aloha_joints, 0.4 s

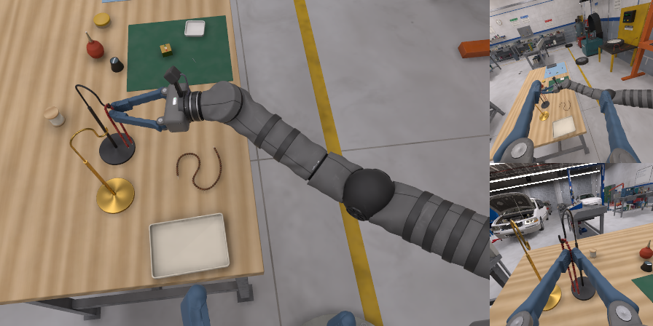R joints 63 -10 -8 35 -124 44 -76, 870 77 1066, 68 72 -14, 73 -68 0, 3. L joints 97 49 -15 139 -121 114 -6, 328 139 1423, 71 -64 -29, -70 -62 -36, 124. Camera 316 167 1791, 34 -27 -90, -66 -75 -3
[1.692, 0.850, -0.261, 2.422, -2.112, 1.991, -0.112, 1.00, 1.107, -0.172, -0.133, 0.606, -2.162, 0.772, -1.333, 0.03]

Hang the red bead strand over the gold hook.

[1.692, 0.850, -0.261, 2.422, -2.112, 1.991, -0.112, 1.00, 1.102, -0.160, -0.144, 0.632, -2.182, 0.783, -1.299, 0.00]
